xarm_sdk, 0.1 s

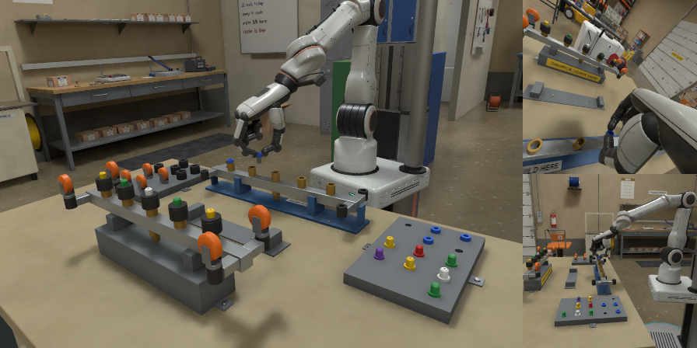R 540 66 123, 7 -2 -100, 95 -31 7, 4, tips 25 47 154, 26 81 157, 9 64 89, -15 61 80, -31 60 73. Base. Camera 1085 815 402, -56 -76 -33, -79 61 -5
arm.set_servo_cartesian([540.2, 66.1, 122.8, 175.8, -0.2, 71.7])
arm.set_gripper_position(23)
arm.move_thumb(24.7, 47.4, 154.3)
arm.move_index(26.0, 80.6, 157.0)
arm.move_middle(9.1, 64.0, 89.0)
arm.move_ring(-14.7, 61.3, 79.7)
arm.move_little(-31.1, 59.5, 72.5)
base.move(0.0, 0.0, 0.0)

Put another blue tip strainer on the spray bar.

arm.set_servo_cartesian([546.3, 39.8, 120.3, 174.7, 0.0, 71.2])
arm.set_gripper_position(0)
arm.move_thumb(25.4, 56.3, 150.4)
arm.move_index(27.7, 71.6, 152.0)
arm.move_ring(-15.1, 61.8, 79.3)
arm.move_little(-30.2, 59.1, 72.5)
base.move(-0.1, -0.2, 0.0)
